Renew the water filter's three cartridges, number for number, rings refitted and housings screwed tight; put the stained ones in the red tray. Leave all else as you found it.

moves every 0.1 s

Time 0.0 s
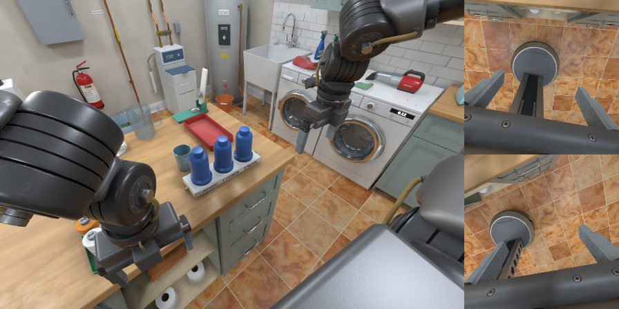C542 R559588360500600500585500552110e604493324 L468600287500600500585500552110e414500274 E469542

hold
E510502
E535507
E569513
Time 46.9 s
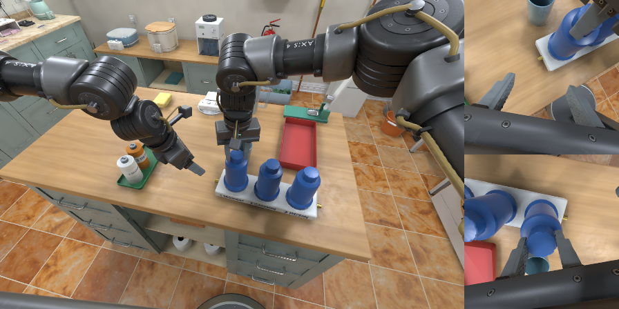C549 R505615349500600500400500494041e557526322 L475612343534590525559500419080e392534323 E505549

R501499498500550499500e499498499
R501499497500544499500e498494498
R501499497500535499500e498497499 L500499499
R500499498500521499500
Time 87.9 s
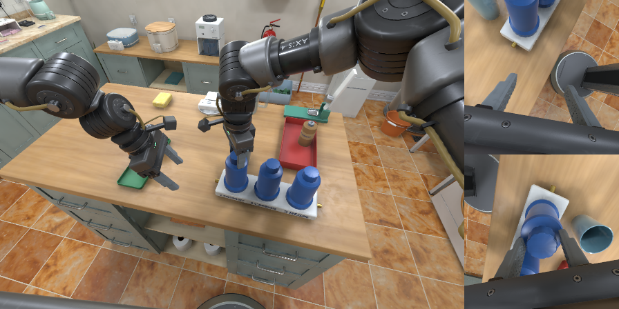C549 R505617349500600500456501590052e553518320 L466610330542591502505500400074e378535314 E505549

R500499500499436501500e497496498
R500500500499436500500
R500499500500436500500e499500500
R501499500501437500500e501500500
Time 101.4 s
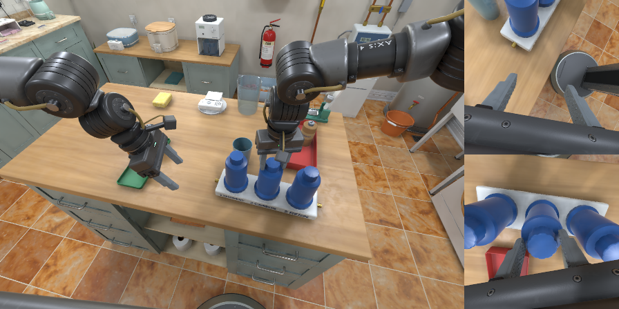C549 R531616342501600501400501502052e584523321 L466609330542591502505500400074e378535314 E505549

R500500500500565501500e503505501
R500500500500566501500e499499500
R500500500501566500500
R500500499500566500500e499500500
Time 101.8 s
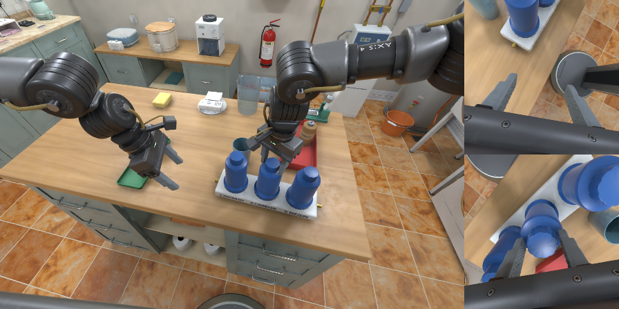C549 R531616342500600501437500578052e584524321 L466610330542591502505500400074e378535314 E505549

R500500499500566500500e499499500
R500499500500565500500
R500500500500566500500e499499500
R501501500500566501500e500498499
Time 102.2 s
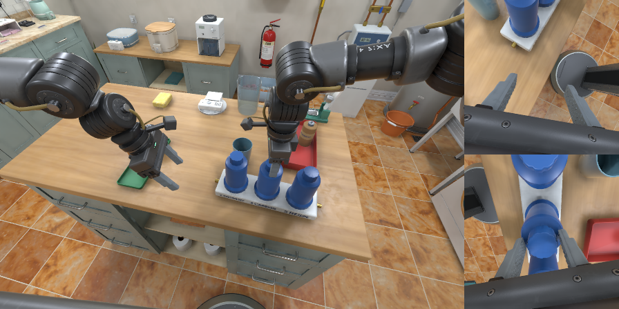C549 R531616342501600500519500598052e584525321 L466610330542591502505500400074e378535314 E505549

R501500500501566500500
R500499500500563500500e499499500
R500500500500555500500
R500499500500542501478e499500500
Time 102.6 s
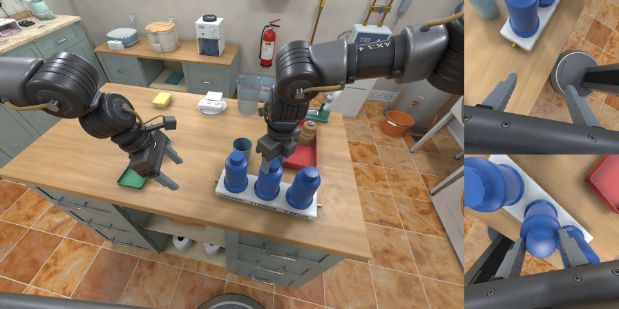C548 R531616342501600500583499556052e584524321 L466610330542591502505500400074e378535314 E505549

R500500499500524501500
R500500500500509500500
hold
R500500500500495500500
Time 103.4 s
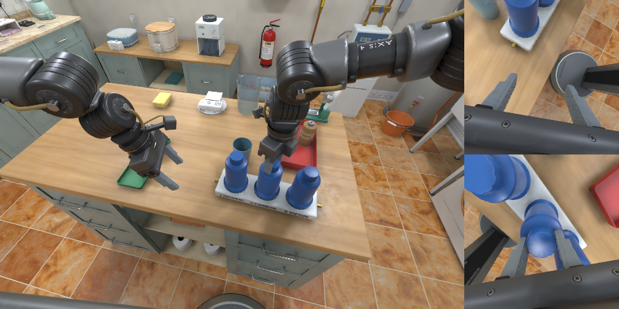C549 R531616342500600500557500582041e584523321 L466610330542591502505500400074e378534314 E505549

R500499500500434500500
R500499500500433499500e494487497
R500499499500432499500
R500499499500433499500e491485496
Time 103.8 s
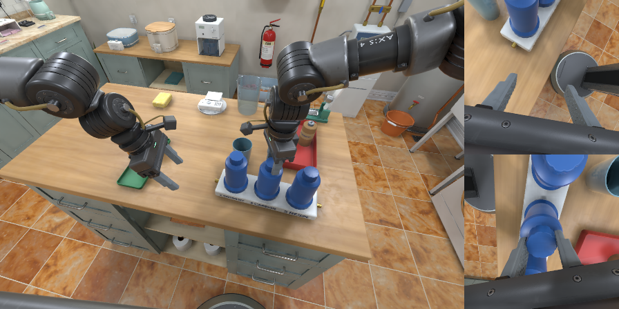C549 R531616342500600500473500596041e582518320 L466610330542591502505500400074e378535314 E505549

R500499499500433499500
R500499499500433499500
R500499499500432499500e490487496
R500499498500432499500
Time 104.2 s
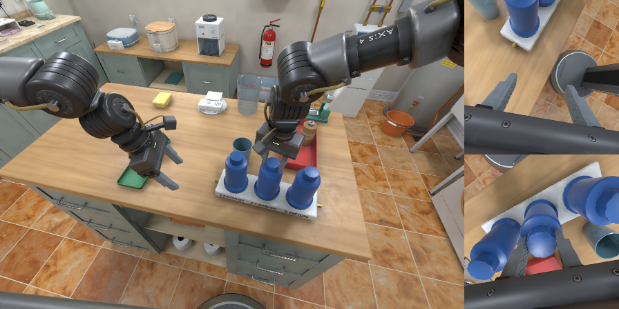C549 R531616342500600500408499540041e579514318 L466610330542591502505500400074e378535314 E505549

R500499498500432499500
R501499498500433499500
R501499498500433499500e495495498
R501499498501432499500e498499499
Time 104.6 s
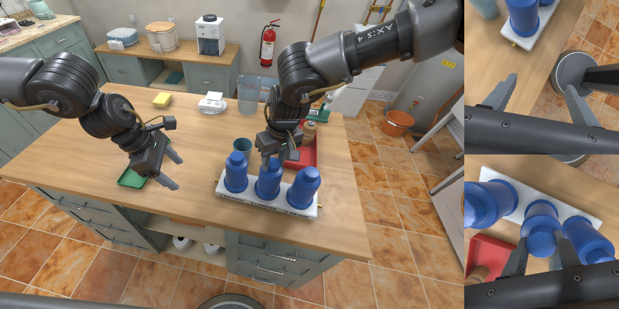C549 R531616342500600500411499454041e577510317 L466610330542591502505500400074e378535314 E505549

R501499498501432499500e499500500
R501499498501433499500
R502499498501433499500e499499500
R502499499501433499500
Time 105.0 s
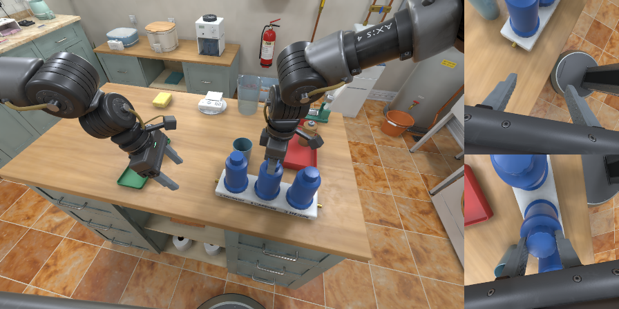C549 R531616342500600500481500402041e577510316 L466610330542591502505500400074e378535314 E505549

R502499499501433499500e501503501
R502499499501433499500
R502499499501432499500e502502501
R502499500501436500500
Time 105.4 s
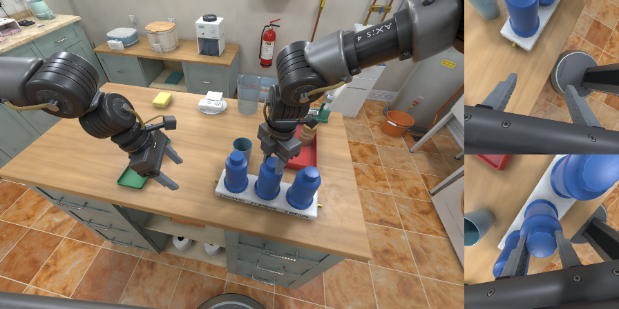C549 R531615342500600500564500423041e577510317 L466610330542591502505500400074e378535314 E505549

R502499500501444500500
R502499500501457500500
R502499500501475500500
hold
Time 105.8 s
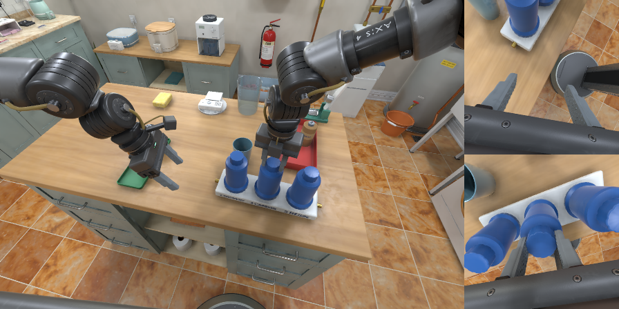C549 R531615342500600500593500463041e576509316 L466610330542591502505500400074e378535314 E505549

hold
hold
R501500500501501500511
hold
hold
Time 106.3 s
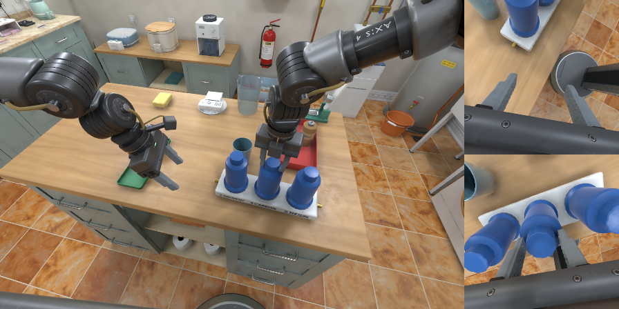C549 R531616342500600500593500463052e575508316 L466610330542591502505500400074e378535314 E505549

hold
R500499500500505500500
R500499500500518500500
R500500500500535500500
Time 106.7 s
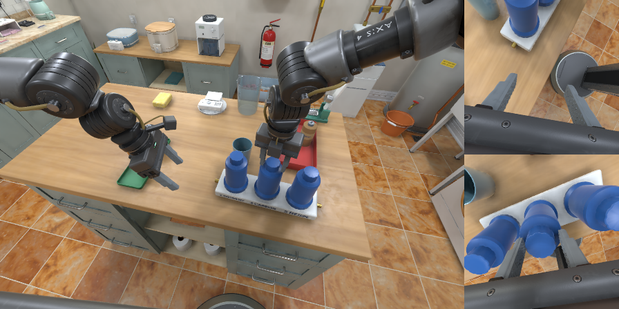C549 R531615342500600500590500456052e576509316 L466610330542591502505500400074e378535314 E505549

R500500500500551500500
R501500500500561500500
R501500500501566500500
R500500500501567500500e508510503
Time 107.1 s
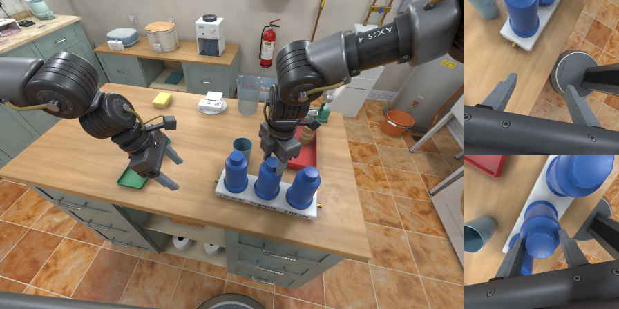C549 R531615342501600500536500407052e579513318 L466610330542591502505500400074e378535314 E505549

R500500500501568501500
R500500500500567501500
R500500499500567500500
R500500500500568500500e504512504
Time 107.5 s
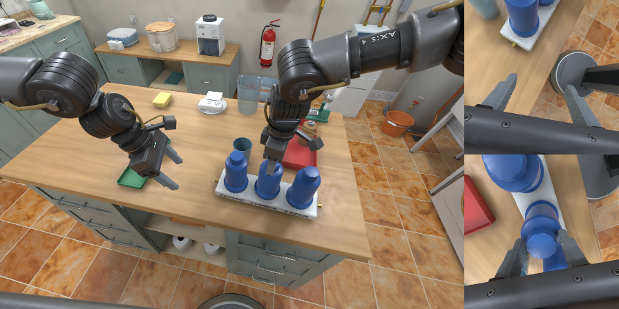C549 R531615342500600500450500413052e582518319 L466609330542591502505500400074e378535314 E505549

R500500500500568500500
R500500500500568500500
R500500499500567500500e503511503
R500500500501568500500
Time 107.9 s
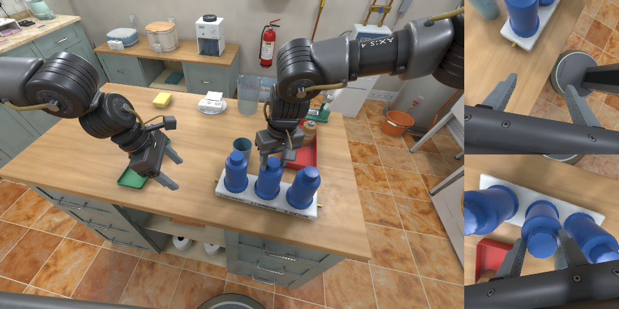C549 R531615342500600500401500484052e584522321 L466610330542591502505500400074e378535314 E505549

R500500500501568500500e502505501
R500500500500567500500e500500500
R500500500500567500500
R500500500500567500500e499498500
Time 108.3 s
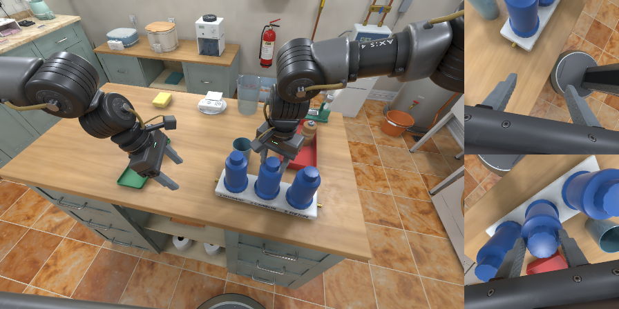C549 R531615342500600500426500567052e584524321 L466610330542591502505500400074e378535314 E505549

R500500499500567500500e500499500
R500500499500567500500e500500500
R500500499501567500500e500498499
R500500500501568500500
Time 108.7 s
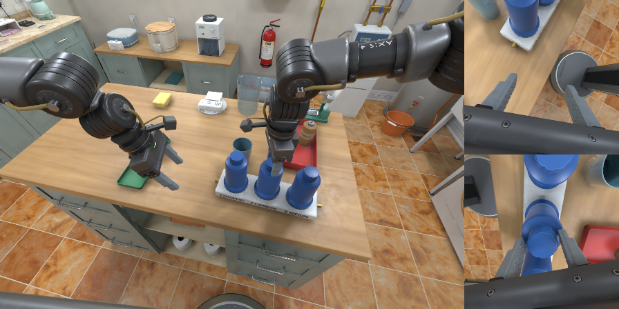C549 R531615342501600500506500600052e584524321 L466610330542591502505500400074e378535314 E505549

R500499500500567500500e501500500
R500500500500564501500e499499500
R501500500500556501500
R500500500500544500478
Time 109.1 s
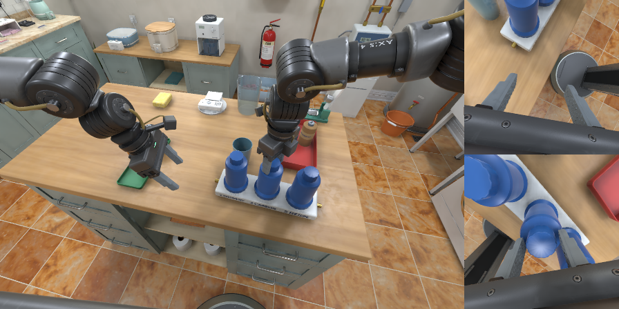C549 R531615342500600500577499563052e584523321 L466610330542591502505500400074e378535314 E505549

R500500500500525500500
R500500500
hold
R501500500500495500500
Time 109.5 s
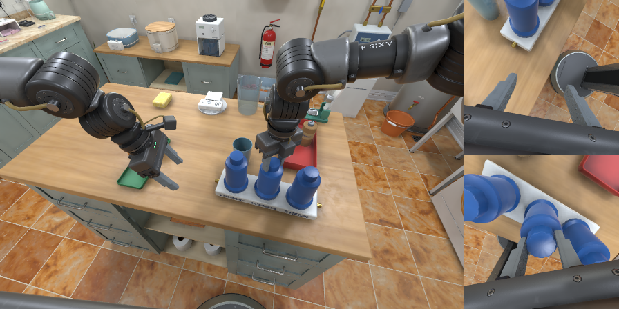C549 R531615342500600500590500545041e585525321 L466610330542591502505500400074e378535314 E505549

R501500500500482500500e499493498
R500500500500465500500
R500499500500449500500
R500499500500439500500
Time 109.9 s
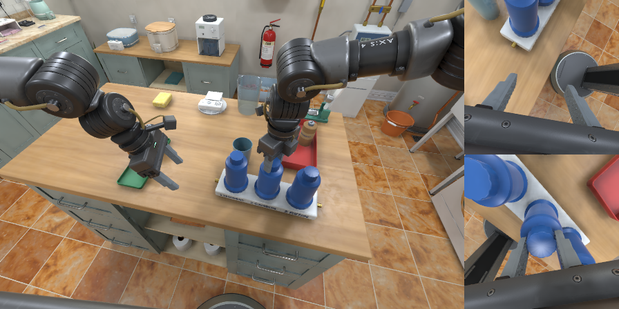C548 R531615342500600500566500576041e584522321 L466610330542591502505500400074e378535314 E505549

R500499500500434500500e495486496
R500499499500432500500
R500498499500432499500
R500498499500432499500e493487496
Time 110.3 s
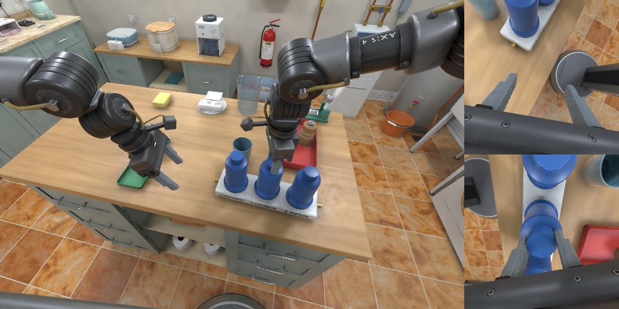C549 R531615342500600500484500599041e582517319 L466609330542591502505500400074e378534314 E505549

R500498499500432499500
R500498499500432499500e491485495
R500498499500432499500
R500497499500432499500
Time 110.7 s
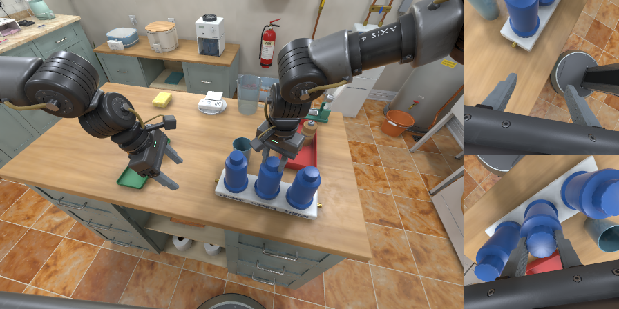C549 R531615342500600500413499549041e579513317 L466609330542591502505500400074e378534314 E505549

R501497498500433499500e490485495
R501497498500433499500
R501497498500433499500e495492497
R501497498500433499500
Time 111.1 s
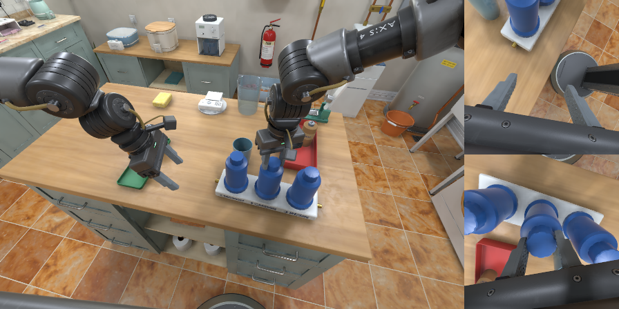C549 R531615342499600500407499464041e577509316 L466610330542591502505500400074e378535313 E505549

R501496498501432499500e500500500
R501496498501433499500e498497499
R501496499501433499500e501499499
R502496499501433499500e499496498
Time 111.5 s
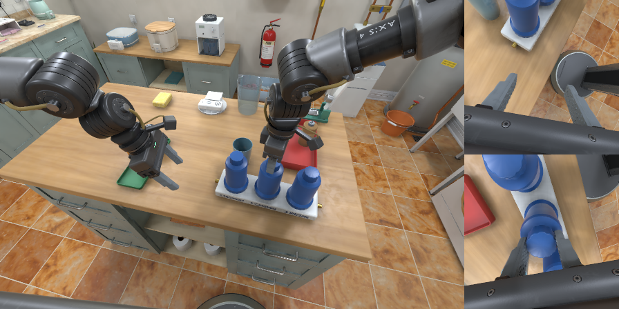C549 R531615341500600500470500404041e577509316 L466610330542591502505500400074e378535313 E505549

R502496499501433499500e501499499
R502495499501433499500e500497499
R502495499501433499500e497493497
R502495499501436500500e493488495
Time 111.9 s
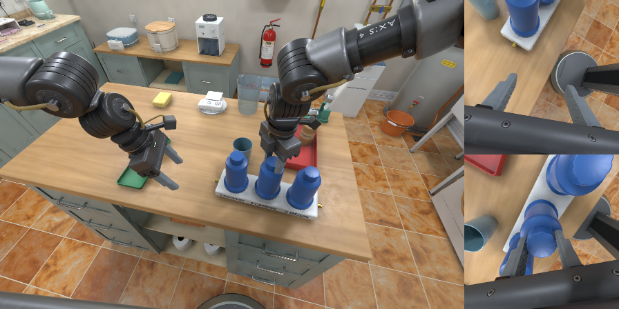C549 R531614341500600500555500417041e576508316 L466610330542591502505500400074e378534313 E505549

R501495500501444500500e492488494
R501497500501457499500
R500499500500475499500
hold
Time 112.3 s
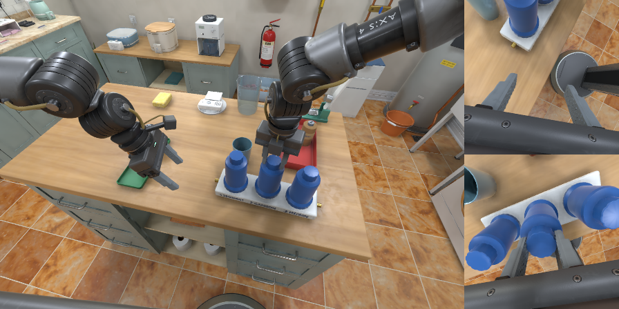C548 R531613342501600501593500462041e574505315 L466609330542591502505500400074e378534314 E505549

hold
hold
R500487499 L509493500500500500506
R500472499 L520487503
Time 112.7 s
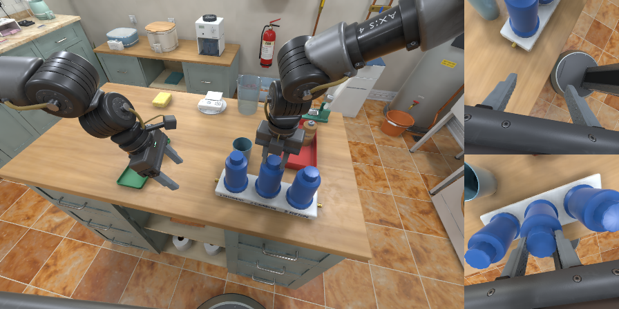C549 R531612342501600500593500464041e574504314 L466609330542591502505500400074e378534314 E505549

R500452500 L538486506
R502439499 L554491509
R505431500500503500500 L565497510e563490533
R512433501500509500500 L568500511e567492530
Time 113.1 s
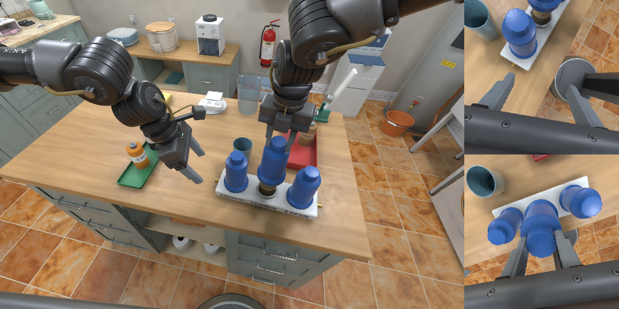C549 R532591342501600501593500463041e576491305 L484605333542591502505500400080e395530324 E505549

R529447504500524500500 L568502511e568497526
R548465507500540501500 L567502511501500500500
R562482510500552501500 L568504512
R568491511500555501500e550512494 L569506512
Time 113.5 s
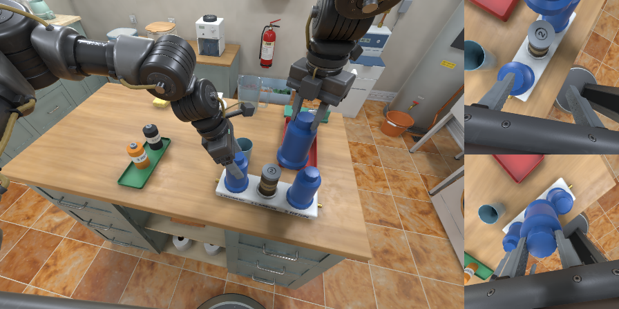C548 R547576344500600501567501426041e589486297 L510606338542591502504500400080e422530333 E505549

R569497511499556500500 L565513511
R568498510499556500500 L557519510
R566503510500556499500 L536524506e538517503
R562510509500553499500 L516524503e519516502
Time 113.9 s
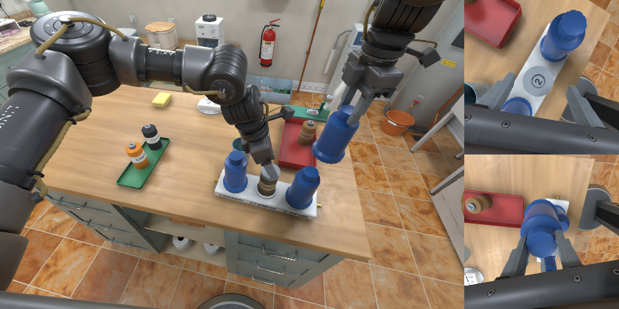C549 R573575348499600500499500400041e605491295 L531613341541591502504500400080e442535335 E505549

R552524508500545499500 L502517501e506510501
R541536506500535500500
R526547504501522500500
R514552502501512500500e521538512
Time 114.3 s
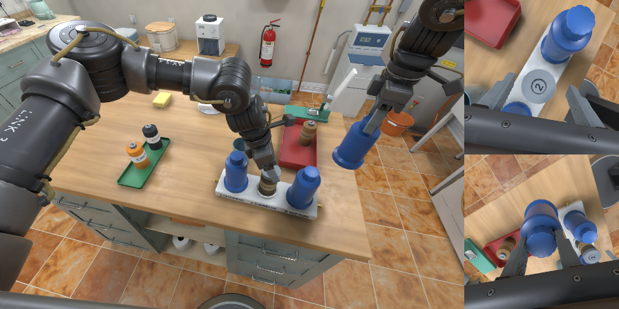C549 R590587351499600500451500413041e617501296 L532617342542591502505500400080e444538336 E505549

R505555501e515539515
R501555500e510539516 L499500500
R499554500500500500500e509541515
R498552500e508541513
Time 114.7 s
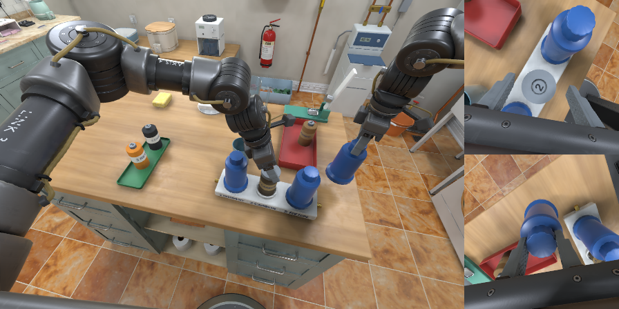C549 R592609351500600500448500415041e621517302 L532617342542591502505500400080e444538336 E505549

R499545500e504533511
R500535499
R500522499
R499514499
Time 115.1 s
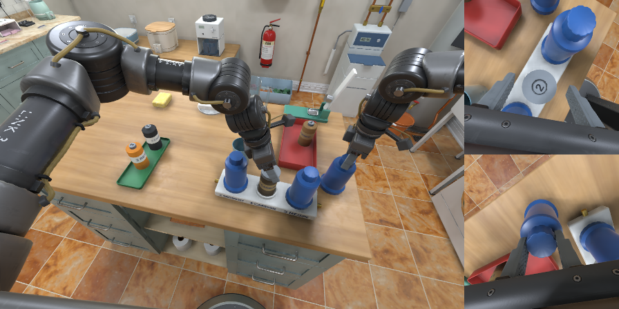C549 R591624351499600500448500415041e622527305 L532617342542591502505500400080e444538336 E505549

hold
R500502500
hold
hold
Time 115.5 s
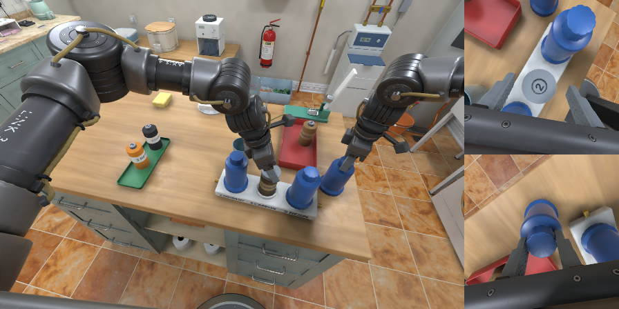C549 R591625351499600500448500415041e622528305 L532617342542591502505500400080e444538336 E505549

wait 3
R499498500 L499500500
hold
hold
R499499499
hold
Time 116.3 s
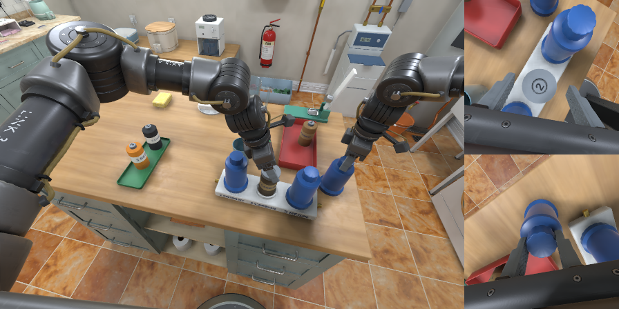C549 R591625351499600500448500415041e622528305 L532617342542591502505500400080e444538336 E505549

hold
R500500500500500500521 L499506500500499500491
L498512501
L498516501
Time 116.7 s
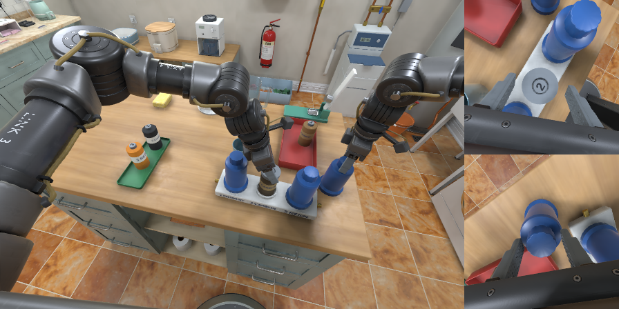C548 R591625351499600500448500415062e622528306 L532620342542591503505501400071e444539336 E505549

L499514500
L499509499
L500504500500500500476
hold
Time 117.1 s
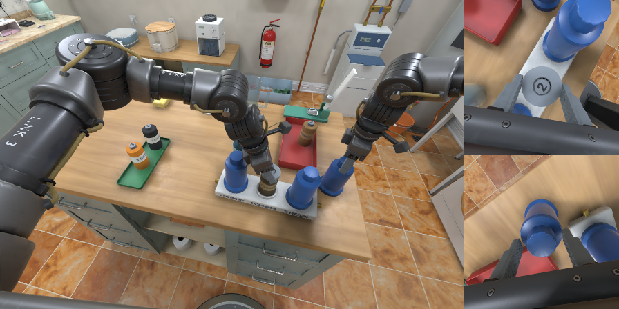C549 R591625351499600500448500415062e622528306 L532623342542591502505500400057e444542336 E505549

L500500500
hold
R500498500500500500518 L500498500
R500487500 L500488500
R498474499500501499500 L498474501
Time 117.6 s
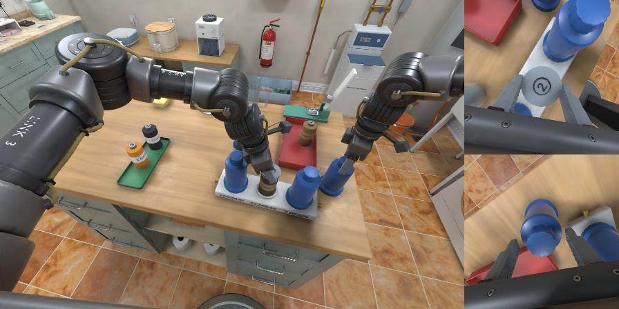C549 R591624351499600500448500415079e622527305 L531622342542591502505500400057e443541336 E505549

R487462497498509497500 L492457504500499500500
R472459495496520495500 L482449508500497500500e479465495
R453470492493533493500e457480520 L466456517500494500500e466469494
R439485489490543492500e442486527 L451472525500492500500e455480494
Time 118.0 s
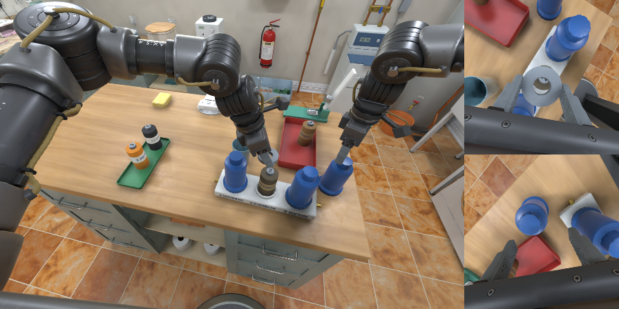C548 R582610350504600496430500429080e614519308 L525605346542591505509501400057e436530335 E505549

R430496488487549492500e432490529 L441491531499490499500e448495494
R427498489486551493500e435497525 L439504534499490499500e447504494
R428498488485551496500e446505520 L439512533500490500500e451509493
R428499487485551499500e460512516 L441513532500490501500e454510491
